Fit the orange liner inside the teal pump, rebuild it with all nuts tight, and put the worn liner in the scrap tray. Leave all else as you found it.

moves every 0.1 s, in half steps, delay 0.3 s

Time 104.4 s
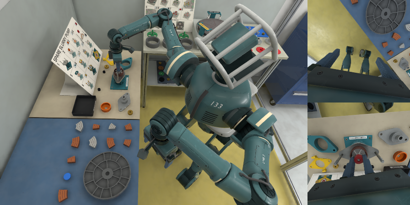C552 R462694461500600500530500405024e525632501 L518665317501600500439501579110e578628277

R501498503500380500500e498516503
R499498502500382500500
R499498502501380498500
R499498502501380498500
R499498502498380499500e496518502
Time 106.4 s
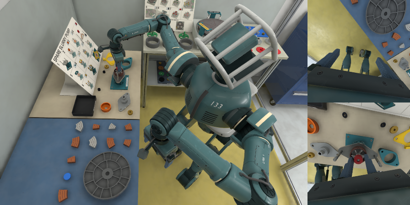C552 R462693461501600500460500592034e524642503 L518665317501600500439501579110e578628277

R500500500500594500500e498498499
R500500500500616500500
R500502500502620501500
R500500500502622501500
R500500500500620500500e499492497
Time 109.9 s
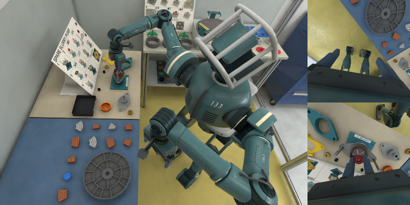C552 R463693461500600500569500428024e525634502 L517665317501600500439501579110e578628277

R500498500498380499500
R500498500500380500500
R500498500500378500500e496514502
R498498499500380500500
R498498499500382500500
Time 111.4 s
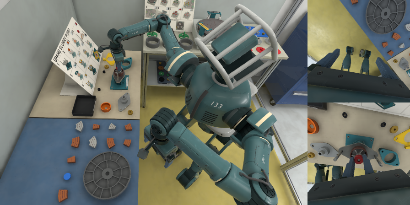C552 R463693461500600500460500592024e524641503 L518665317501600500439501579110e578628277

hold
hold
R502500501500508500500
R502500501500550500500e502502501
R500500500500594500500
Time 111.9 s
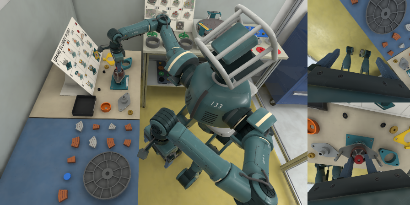C552 R462693461500600500461500592034e524641503 L518665317501600500439501579110e578628277

R500502500500614500500
R500500500502620501500e504490501
R500500500502620501500
R500500500500618500500
R500500500500622500500e503492499
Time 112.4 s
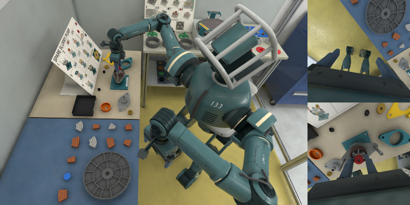C552 R463693461500600500529500596034e524640503 L518665317501600500439501579110e578628277

R500500500502620501500
R500500500502620501500
R500500500499620502500
R500500500499620502500e504488498
R500500500500620500500
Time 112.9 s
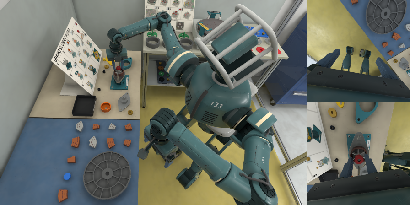C552 R463693461500600501599499516034e524638502 L518665317501600500439501579110e578628277

R500500500500620500500
R500500500502622501500e501492498
R500500500502620501500
R500500500500618500500
R502500501500620500500
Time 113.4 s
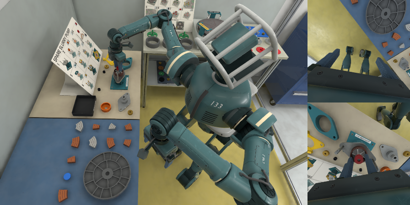C552 R462693461500600500556500417034e525634501 L518665317501600500439501579110e578628277

R500500500500620500500
R500500500500620500500
R500500500500612500466e502486494
R500500500500568500500
R500500500500526500500
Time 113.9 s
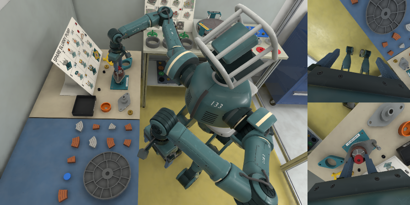C552 R462693461500600500450500414034e525629500 L518665317501600500439501579110e578628277

hold
R500500500500492500500
R500500500500450500500
R500498500500404500500
R500498500500382500500
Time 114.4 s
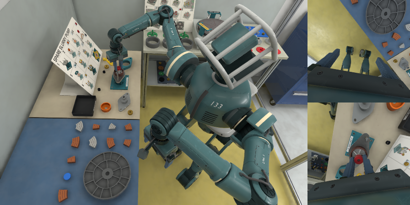C552 R463693461500600500419500441024e526627499 L518665317501600500439501579110e578628277

R500498500500382500500e497522508
R500498500500380500500
R500498500500378500500
R500496500500380500500
R500496500498382499500e497520505
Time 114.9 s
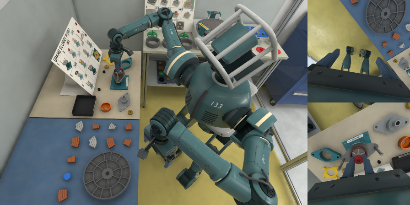C552 R463693461500600500497500400024e525631501 L517665317501600500439501579110e578628277

R500496500498378499500
R500496500498380499500
R500496500498380499500
R498494499498380499500e498516503
R498494499498380499500
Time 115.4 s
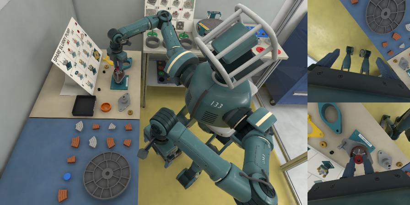C552 R463693461500600500589500454024e525635502 L517665317501600500439501579110e578628277

R498494499498380499500
R498494499500380500500e496514502
R500494500500380500500
R498494499500380500500
R498492499500382500500
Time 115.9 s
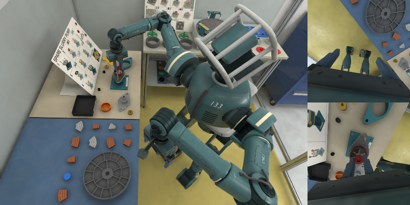C552 R463693461500600500579500561024e525638503 L518665317501600500439501579110e578628277

R498492499500380500500e494516501
R500498500501388498500
R500502500500430500500
R500500500500474500500
hold
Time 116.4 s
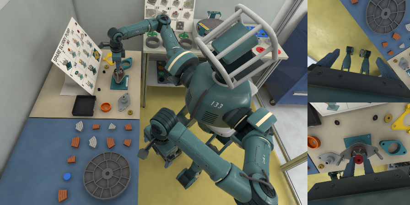C552 R463692461500600500480500598024e524642503 L518665317501600500439501579110e578628277

hold
R500486500
R498470499
R496450495
R492440487
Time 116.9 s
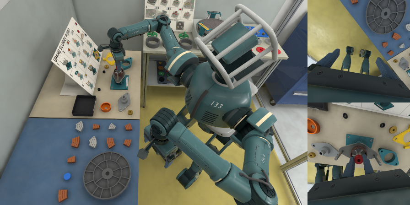C552 R463692461500600500460500592024e524642503 L518665317501600500439501579110e578628277

R480458462
R466492439
R457532421
R453564411
R453588411
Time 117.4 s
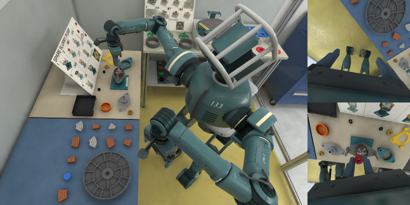C552 R459680455500600500460500592024e518643501 L518665317501600500439501579110e578628277

R456602418
R470602441
R482594466
R493580486
R498568496
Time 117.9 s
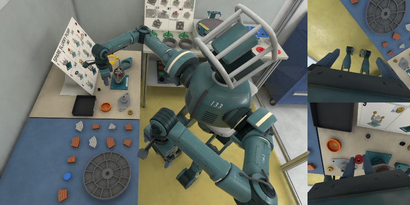C552 R447701433501600501460500592024e497653490 L517665317501600500439501579110e578628277

R500554500
R502542501
R502528501
R500516500
R500508500
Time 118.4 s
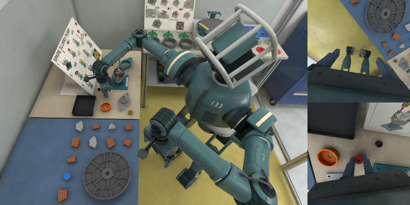C552 R445720430500600501460500592024e493657487 L518665317501600500439501579110e578628277

R500508500498500499500
hold
hold
R500508500500500500513
hold
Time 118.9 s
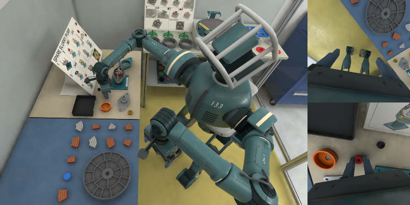C552 R446722430500600500461500592024e493657487 L518665317501600500439501579110e578628277

hold
hold
R502502497
R502490497
R501472498500500500490
R501442503500504500500
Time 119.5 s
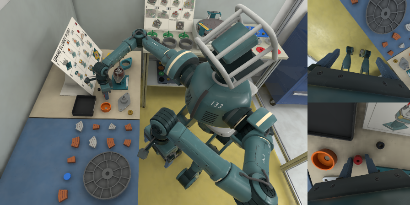C552 R445723430500600500461500592037e493657487 L518665317501600500439501579110e578628277

R503420509500508500500
R513404528500524500500
R525402548501542498500
R537406570501556498500e559464542
R545418583500564500500
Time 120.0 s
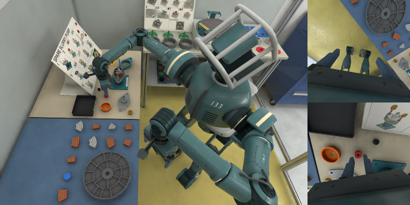C552 R446712431500600500463500593027e494655488 L518665317501600500439501579110e578628277

R549448588500566500500
R547476584501564498500
R535496569501556498500
R525504548500542500500e552486516
R514514526500524500500
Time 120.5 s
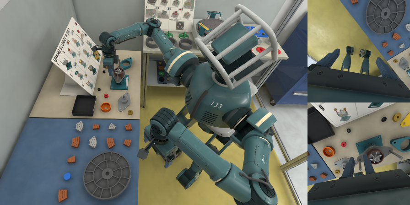C552 R456689449499600500514500599027e512644499 L518665317501600500439501579110e578628277

R505518511
R501514503501502498500
hold
hold
hold
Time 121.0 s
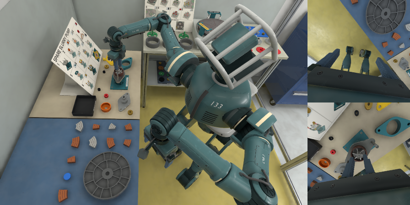C552 R462691461500600500545500589027e524640503 L518665317501600500439501579110e578628277

R500514500
R501526498
R501526498
R500518500500500500473
hold
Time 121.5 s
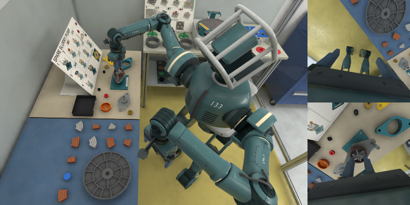C552 R463694461500600500545500589027e524640503 L518665317501600500439501579110e578628277

R500502500
hold
R500498500
R500486500
R500470500
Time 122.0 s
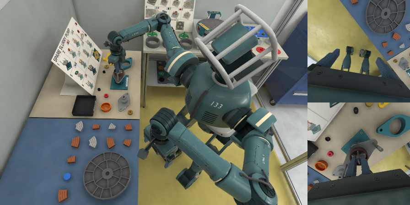C552 R463697461500600500545500589014e524640503 L518665317501600500439501579110e578628277

R499444502
R499428502
R499440504
R502464511
R506486535500504500500
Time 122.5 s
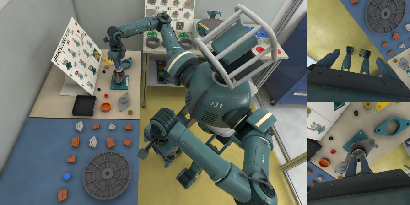C552 R463688461500600500545500589014e524639503 L518665317501600500439501579110e578628277

R507496562500506500500e541496511
R511500584500508500500e548498511
R512500597500512500500
R512500604500514500500
R512502604502516501500
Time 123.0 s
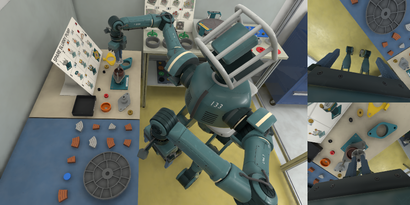C552 R464681471500600500548500588014e528638504 L518665317501600500439501579110e578628277

R513516603503520499500
R513536603501522498500
R512564604500520500500e523520506
R514588605502516501500e517528507
R513596603502514501500e508530506
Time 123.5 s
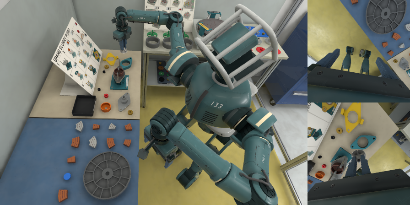C552 R468683499500600500561500579014e541637505 L518665317501600500439501579110e578628277

R513592600502512501500e497530505
R509580583502508501500e488526504
R507566562502506501500e486524503
R503552536e489522502
R500540514
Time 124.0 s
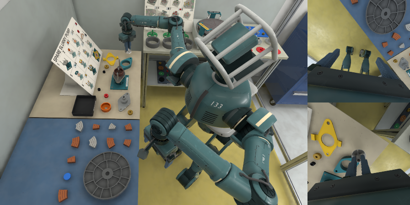C552 R472707526500600499572500570014e544644507 L518665317501600500439501579110e578628277

R501528503
R500516500
R498508499
hold
hold
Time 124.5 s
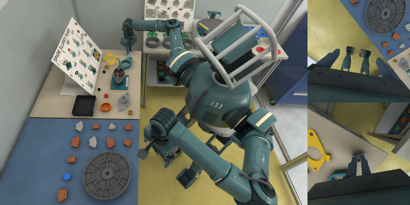C552 R473718533500600500573500568014e541649507 L518665317501600500439501579110e578628277

R498506499501500498513
hold
R500502500500500500500
hold
R500490500
R498476499
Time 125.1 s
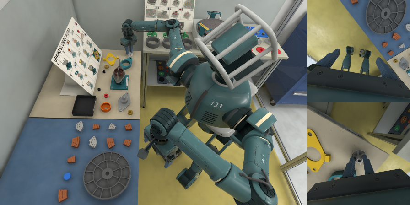C552 R472719533500600500573500568027e541649507 L517665317501600500439501579110e578628277

R499450494500500500540
R499420487500500500540
R496400466500500500537e512466496
R491392434e511464495
R488404410e506468494
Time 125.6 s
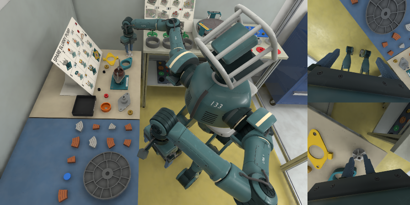C552 R472713533500600500573500568032e542647507 L518665317501600500439501579110e578628277

R488428396e501476496
R488458388e492486497
R486482387
R486498387
R485502386
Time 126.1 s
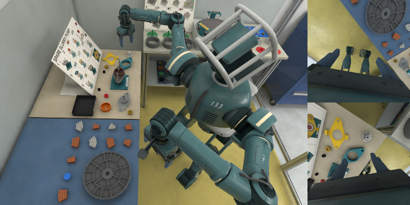C552 R470688514500600501573500569069e544638505 L518665317501600500439501579110e578628277

R485502389
R486502387
R486502392
R488502403e443514491
R491516424
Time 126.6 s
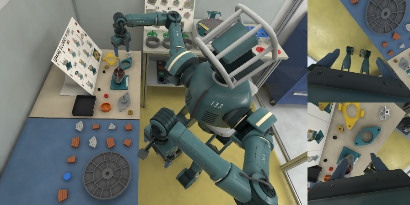C552 R466686484500600501573500568069e537636505 L518665317501600500439501579110e578628277

R494540455
R497548479
R500538493
R501524498
hold
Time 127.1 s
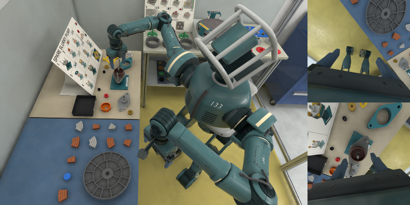C552 R463690462500600501573499568069e525639503 L518665317501600500439501579110e578628277

hold
hold
R499516502
R499530502
R500530500
